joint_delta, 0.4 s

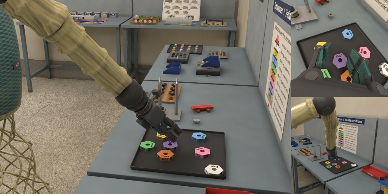R joints 127 38 23 112 -142 -6 77, 798 -205 64, 52 43 -74, 63 -78 0, 59. Torso joints 659. Base. Camera 799 -1257 591, -7 93 -36, 100 7 -1

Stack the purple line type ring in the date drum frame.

R503499488491512512484500 B500500500
